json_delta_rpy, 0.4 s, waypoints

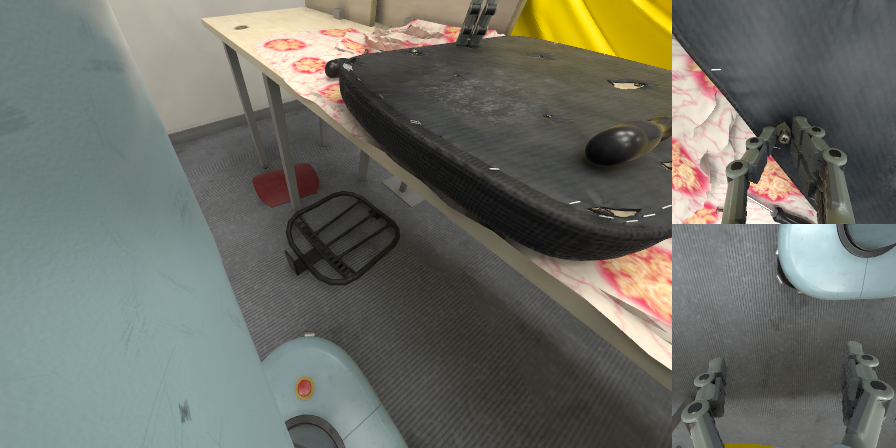R 217 -241 588, 0 0 -100, 0 100 0, 104. L 677 403 819, 1 0 -100, -71 -70 0, 17. Camera 123 63 944, 34 52 -78, 83 -55 0

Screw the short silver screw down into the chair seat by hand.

{"right": {"position": {"x": 0.0, "y": 0.1, "z": 0.0}}, "left": {"position": {"x": 0.1, "y": -0.2, "z": 0.0}, "rotation": {"roll": -0.2, "pitch": -0.3, "yaw": 30.8}, "grip": 0.08}}
